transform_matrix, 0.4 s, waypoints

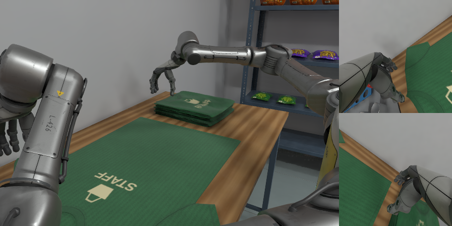R 749 -338 160, 0 0 -100, 100 0 0, 73, tips 12 10 135, 25 101 136, 6 98 135, -11 100 131. L 728 292 174, -1 0 -100, -100 0 1, 78, tips 11 -4 135, 25 -96 136, 6 -98 135, -11 -100 131. Base. Camera 164 565 475, 49 -80 -36, -85 -52 0
right matrix: -0.003 1.000 -0.003 0.749 1.000 0.003 0.001 -0.338 0.001 -0.003 -1.000 0.160; gripper: 0.073; thumb: 0.012 0.010 0.135; index: 0.025 0.101 0.136; middle: 0.006 0.098 0.135; ring: -0.011 0.100 0.131
left matrix: 0.000 -1.000 -0.010 0.728 -1.000 0.000 -0.001 0.292 0.001 0.010 -1.000 0.174; gripper: 0.078; thumb: 0.011 -0.004 0.135; index: 0.025 -0.096 0.136; middle: 0.006 -0.098 0.135; ring: -0.011 -0.100 0.131
base: 0.000 0.000 0.000

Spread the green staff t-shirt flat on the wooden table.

right matrix: -0.002 1.000 0.002 0.766 1.000 0.002 0.001 -0.338 0.001 0.002 -1.000 0.124; gripper: 0.063; thumb: 0.012 0.013 0.134; index: 0.025 0.096 0.136; middle: 0.006 0.093 0.135; ring: -0.011 0.095 0.131
left matrix: 0.001 -1.000 -0.005 0.760 -1.000 -0.001 -0.001 0.287 0.001 0.005 -1.000 0.130; gripper: 0.058; thumb: 0.011 -0.019 0.134; index: 0.024 -0.084 0.135; middle: 0.006 -0.090 0.135; ring: -0.011 -0.091 0.131
